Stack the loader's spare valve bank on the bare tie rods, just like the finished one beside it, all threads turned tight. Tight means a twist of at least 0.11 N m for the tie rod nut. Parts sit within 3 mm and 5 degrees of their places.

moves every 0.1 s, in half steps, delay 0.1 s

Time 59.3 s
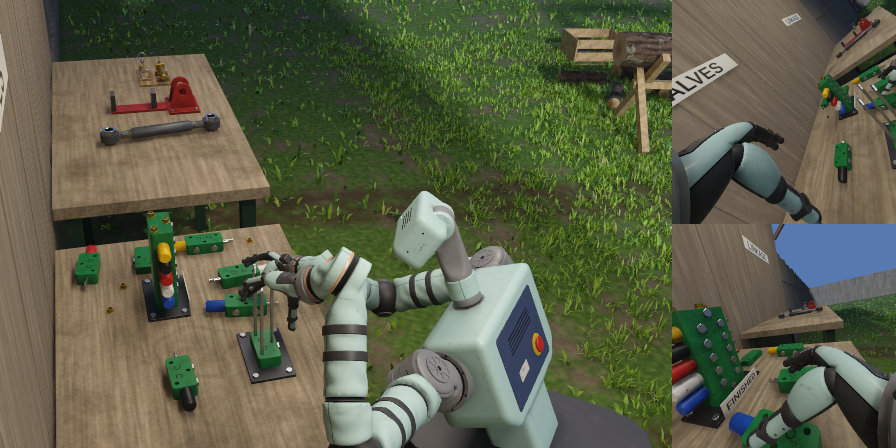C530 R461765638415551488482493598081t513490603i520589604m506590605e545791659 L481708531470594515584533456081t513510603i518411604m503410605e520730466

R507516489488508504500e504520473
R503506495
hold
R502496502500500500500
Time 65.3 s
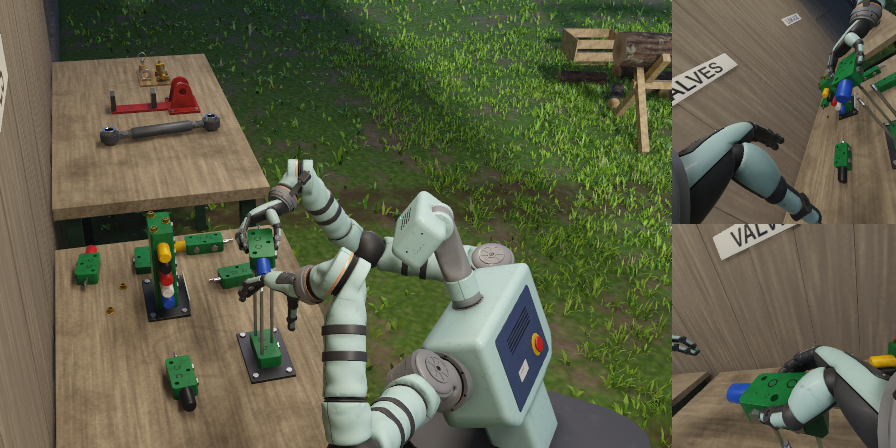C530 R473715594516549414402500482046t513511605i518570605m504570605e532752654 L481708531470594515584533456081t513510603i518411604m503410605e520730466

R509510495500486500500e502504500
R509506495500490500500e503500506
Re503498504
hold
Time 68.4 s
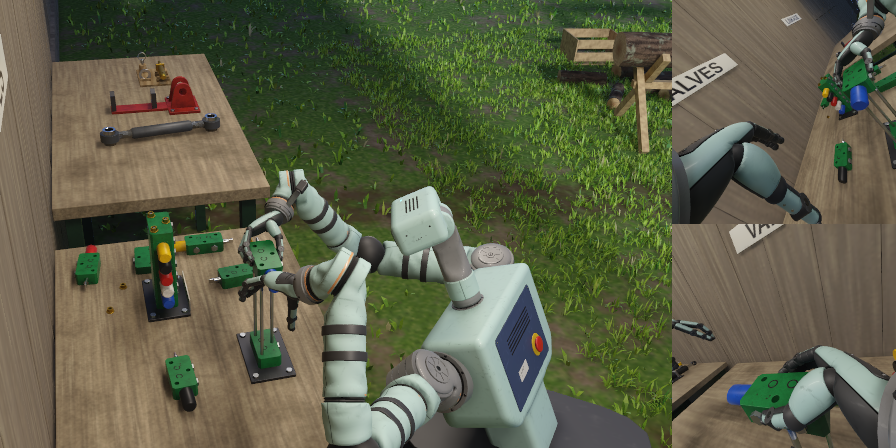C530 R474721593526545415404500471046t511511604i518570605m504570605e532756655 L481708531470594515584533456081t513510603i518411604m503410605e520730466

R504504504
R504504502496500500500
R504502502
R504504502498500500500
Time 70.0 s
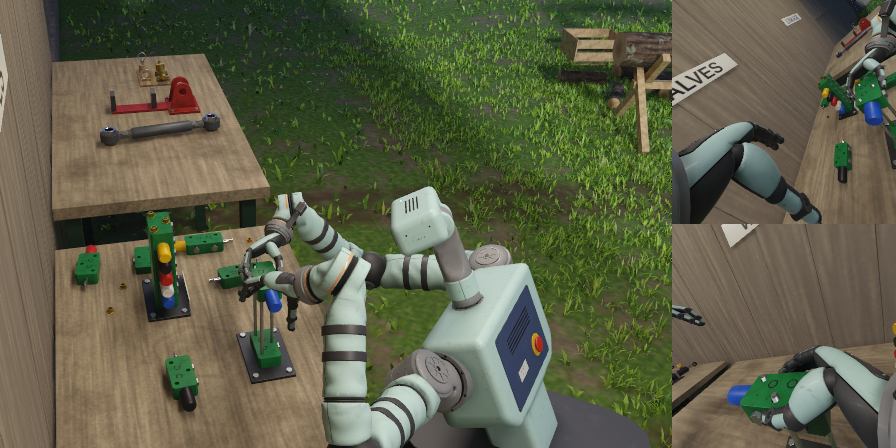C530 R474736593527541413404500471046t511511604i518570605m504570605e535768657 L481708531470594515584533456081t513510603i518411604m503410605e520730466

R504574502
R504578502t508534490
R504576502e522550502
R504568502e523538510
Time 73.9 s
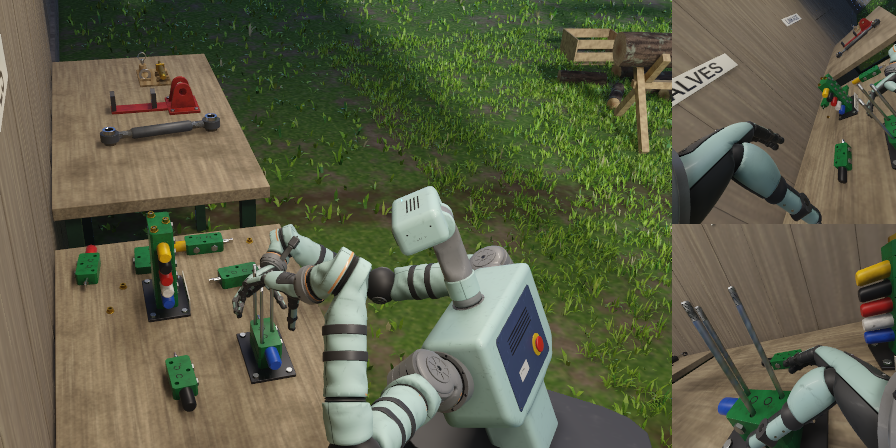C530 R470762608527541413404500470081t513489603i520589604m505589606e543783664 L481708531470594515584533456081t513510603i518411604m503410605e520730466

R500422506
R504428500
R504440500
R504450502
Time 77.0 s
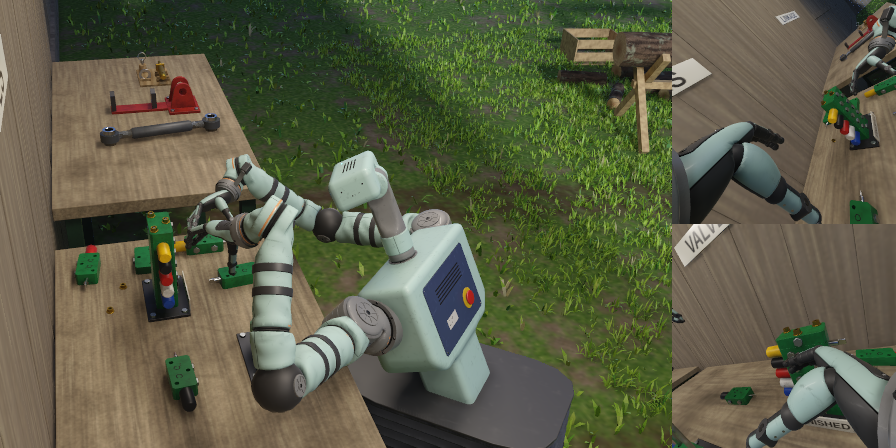C530 R439740652526541413404499471081t513489603i520589604m505589606e509766707 L451707572470594516583534456081t513510603i518411604m503410605e489730506

hold
hold
hold
hold
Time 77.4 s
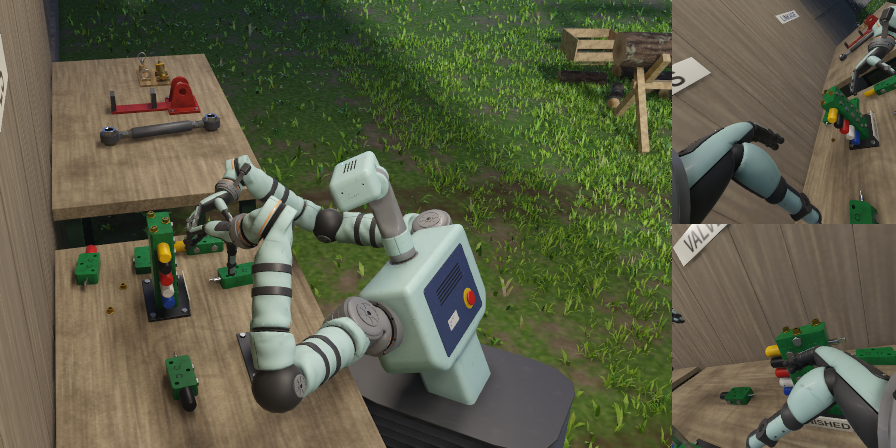C530 R438740652526541412404500472081t513489603i520589604m505589606e509767707 L450708572471594516583533456081t513510603i518411604m503410605e488730506

hold
hold
hold
R506498501502498506500
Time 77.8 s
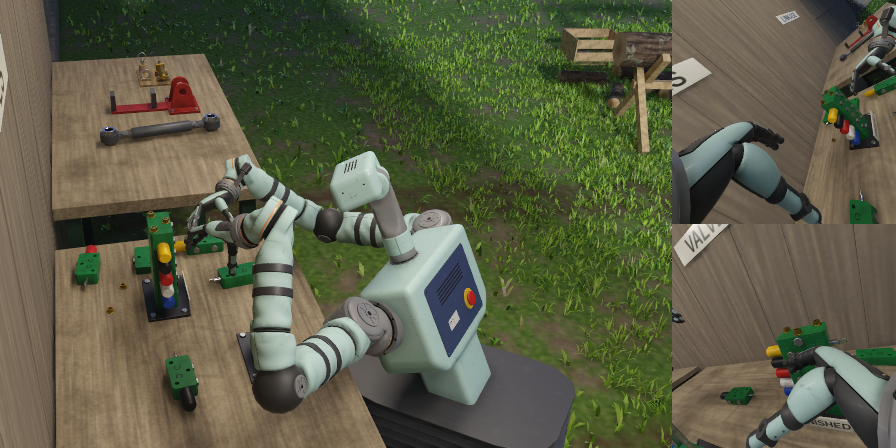C530 R439740652526541413404500472081t513489603i520589604m505589606e509767707 L450708572471594516583533456081t513510603i518411604m503410605e488730506

R510500505509494517500e503498508
R515504511517490531500e507498515
R519508514522484544500e512498521
R524514518529480556500e516498529
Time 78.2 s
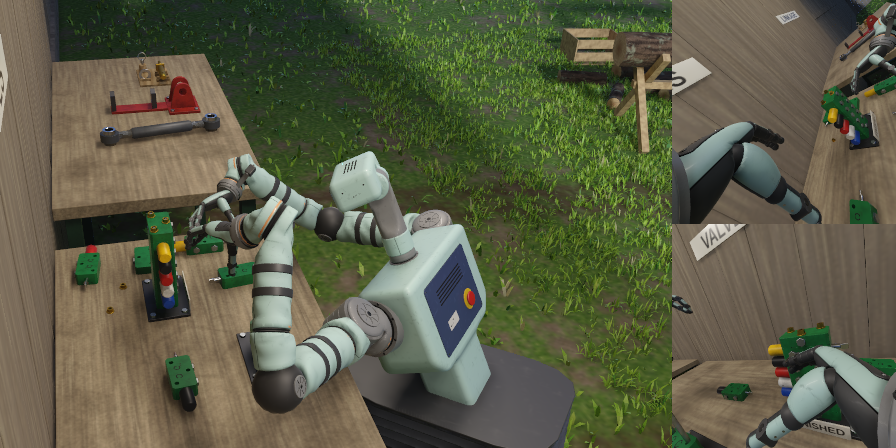C530 R440741653524550417406490467081t513489603i520589604m505589606e509766709 L450708572471594516583533456081t513510603i518411604m503410605e488730506

R528520522536474565500e521498534
R530526524540468571500e523496536
R530532526545464577500e527496540
R530536526547460578500e530494542
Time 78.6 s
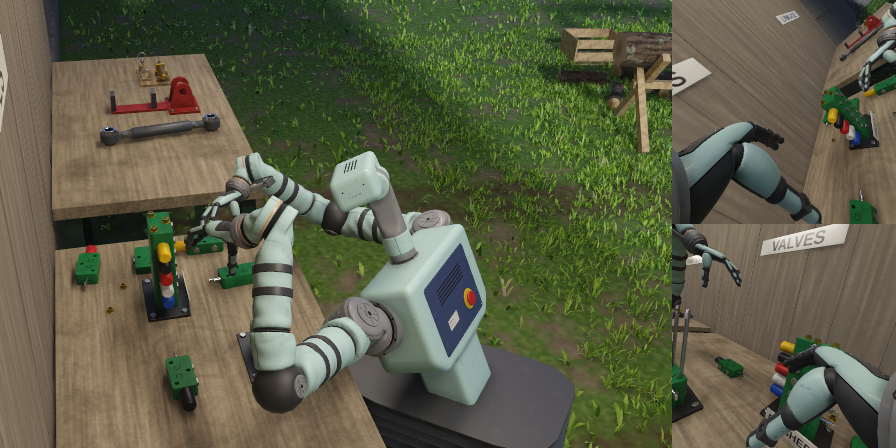C530 R445747658507577437427460444081t513489603i520589604m505589606e514766717 L450708572471594516583533456081t513510603i518411604m503410605e488730506

R530538526549458578500e531494540
R530538526547454576500e533494539
R530538524544452573500e535492537
R528538520542454567500e533492533
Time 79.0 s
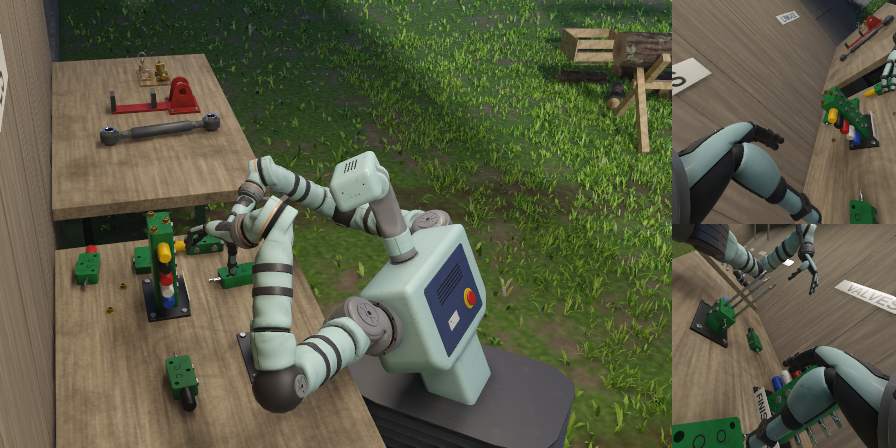C530 R450757665471589464477457413081t513489603i520589604m505590606e522765726 L450708572471594516583533456081t513510603i518411604m503410605e489730506

R527534516537456559500e531492530
R525532514530458552500e528494526
R523526510526464542500e524494520
R521518506519472533500e519496514
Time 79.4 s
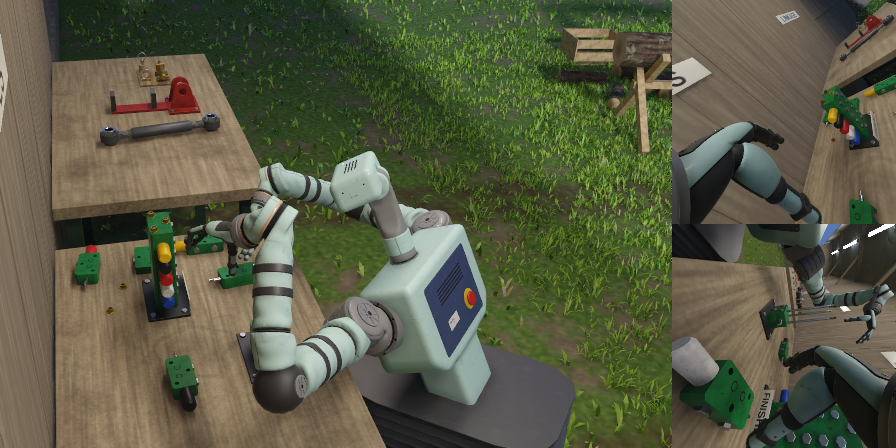C530 R454765668442577473523483404081t513489603i520589604m505590606e530763734 L450708572471594516583533456081t513510603i518411604m503410605e488730506

R516512505514480523500e513498509
R510506503507488513500e506498503
R504500502502494506500
hold
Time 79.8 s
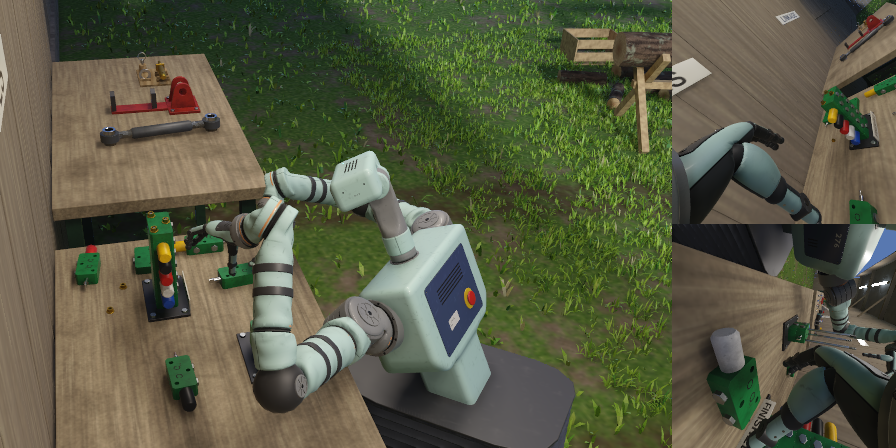C530 R457768670433568471540500408081t513489603i520589604m505590606e533762736 L450708572471594516583533456081t513510603i518411604m503410605e489730506

hold
hold
R498516500t500507502i500498501m500498500
R494536499t500510501i500495501m500495500
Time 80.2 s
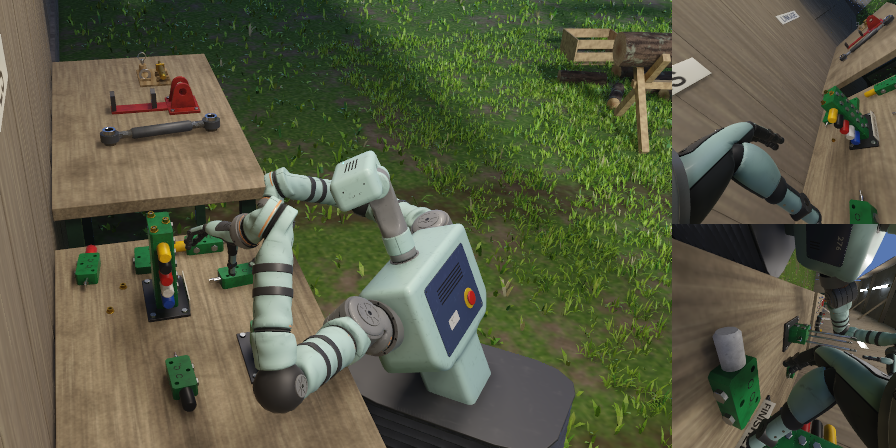C530 R457769670433568470541500409081t513489603i520589604m505589606e533762736 L450708572471594516583533456081t513510603i518411604m503410605e489730506

R492544497
R492544497500502500500t500505500i500495500m500496500
R496538498t500504500i500495500m501496500
R498526500t500506500i500495500m501496500
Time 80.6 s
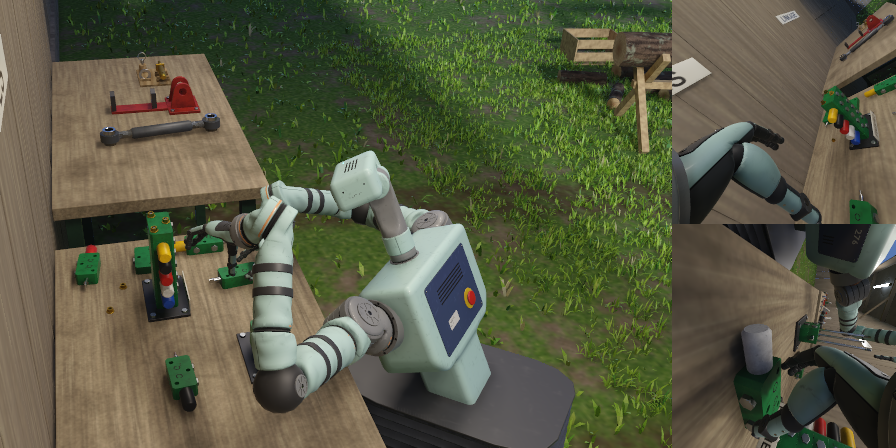C530 R454779669433568471540500408072t513499604i520582605m505584605e533768735 L450708572471594516583533456081t513510603i518411604m503410605e489730506

R500512500i500495500m500495500
R500502500t500505500i500495500m500495500
Rt500505500i500495500m500495500
Rt500505500i500495500m500495500
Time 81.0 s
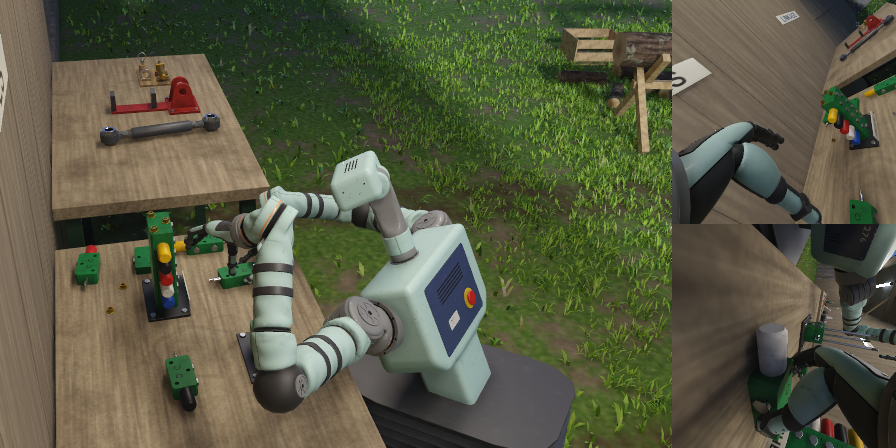C530 R454782669433568471540500408060t513505604i520576605m505579605e533771734 L450708572470594516583533456081t513510603i518411604m503410605e489730506

Rt500501500i500495500m500495500
Rt500499500i500495500m500495500
Ri500495500m500495500
Ri501500500m500495500
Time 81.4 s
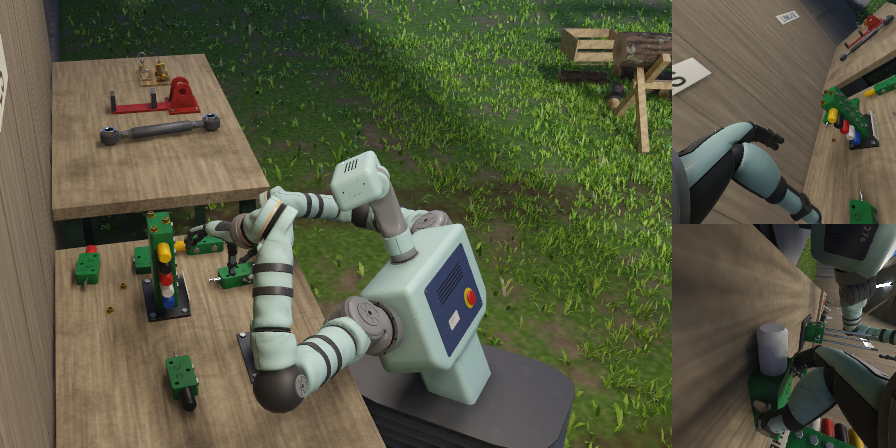C530 R454782669433568471540500408053t513506604i520571605m505572605e533771734 L450708572471594516583533456081t513510603i518411604m503410605e489730506

Ri500501500m500495500
Rt500501500i500499500m500499500
Rt501513500i499493500m500494499
Rt502526497i499487499m500488497
Rt503533493i499483498m499483496
Rm499484496
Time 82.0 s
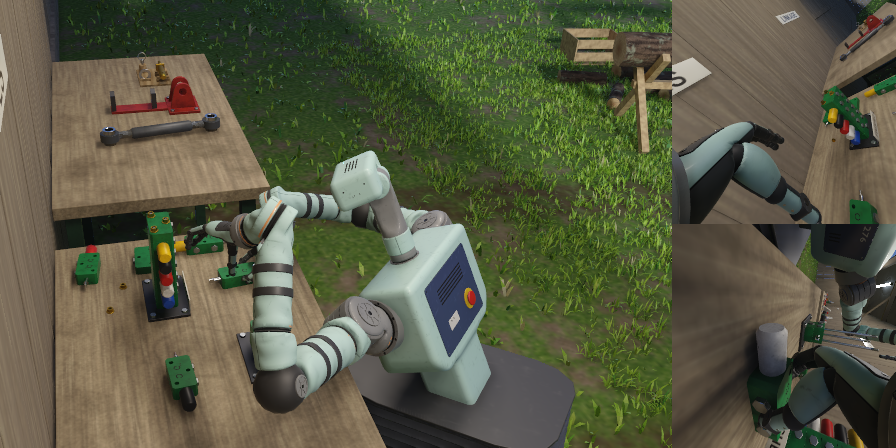C530 R454782669433568471540500408048t512509605i520569606m506569605e533771734 L450708572471594516583533456081t513510603i518411604m503410605e489730506

Rt504532492i499481497m499482495
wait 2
R504482500
R502464502
R500444502500506500500
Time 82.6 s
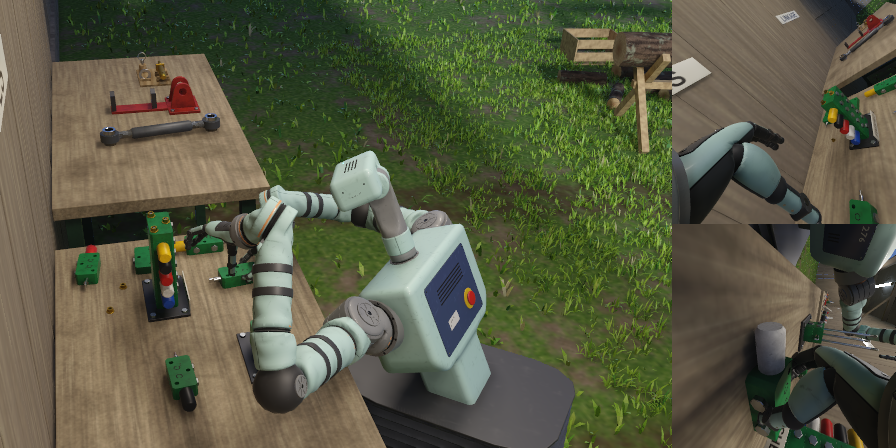C530 R454781669433569471540500408046t516510605i521569606m505568605e533770734 L450708572471594516583533456081t513510603i518411604m503410605e489730506

R500432502500512500500t498533491
R498420504500520500500
R491418507500530500500t496533491
R483424509500536500500
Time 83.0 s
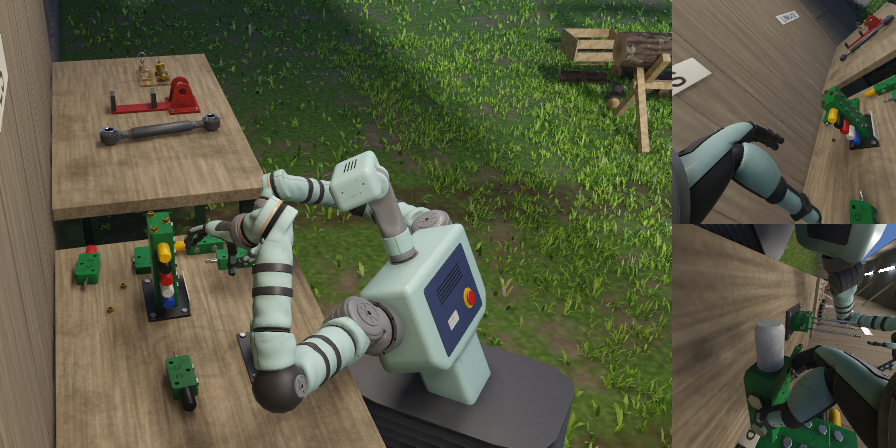C530 R452767670431569479529500404046t517510605i521568606m505567605e532762735 L450708572470594516583533456081t513510603i518411604m503410605e489730506

R479428514500536502500
R479430516500536502500e496446498
R481432516500538500500t496533491m500484496e496444496
R483436515500538500500e493448493
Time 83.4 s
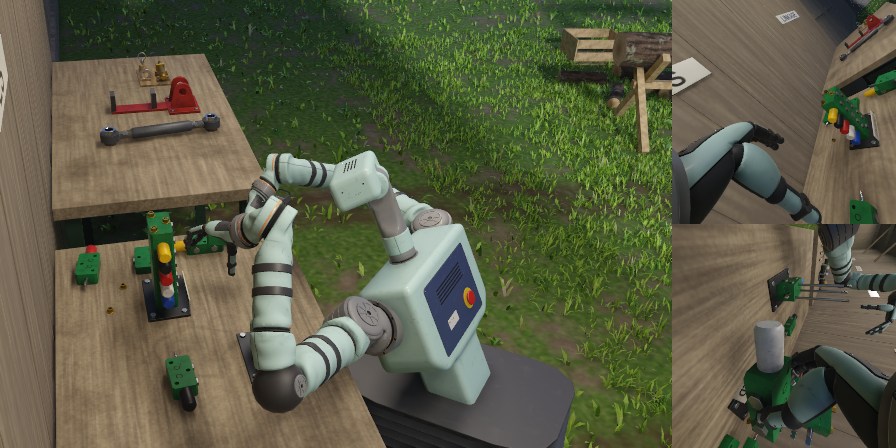C530 R446753674428569500501500400046t516509605i521568606m505567605e531750735 L450708572471594516583533456081t513510603i518411604m503410605e489730506

R483440515500536502500e493452491
R483442517500536502500e493452487
R485444517500538500500
R487446515500538500500
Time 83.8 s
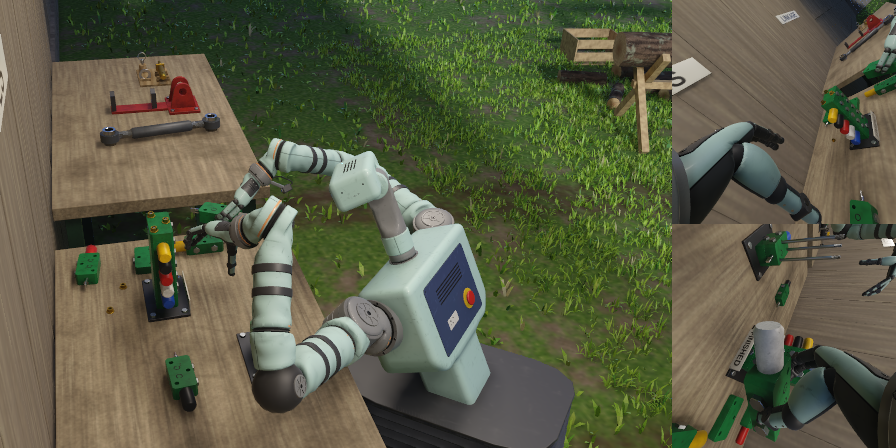C530 R441742678431569520473500404046t515510605i521568606m507568606e529738733 L450708572471594516583533456081t513510603i518411604m503410605e489730506

R489450515502538500500
R489454517502538502500
R491458515500536502500
R493460515500536500500
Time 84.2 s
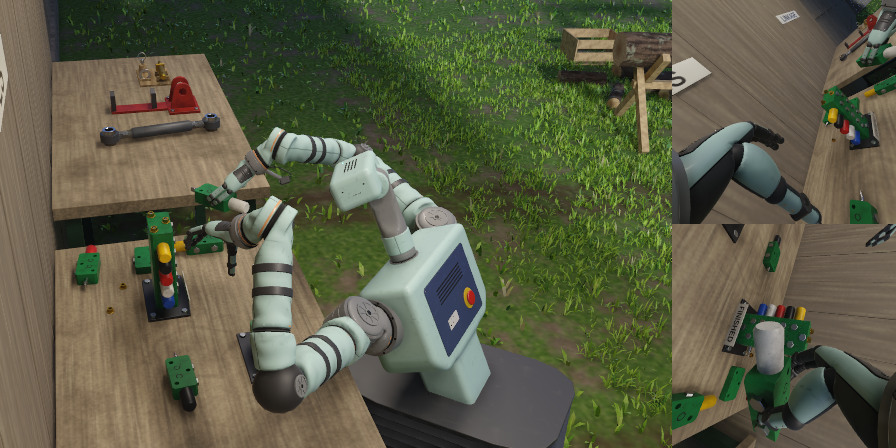C530 R438733682439569539446501416046t514510605i521568606m507568606e528728729 L450708572471594516583533456081t513510603i518411604m503410605e489730506

R495462514500538500500
R495464512502538500500
R497468512502536500500
R499470512500536502500t497533491
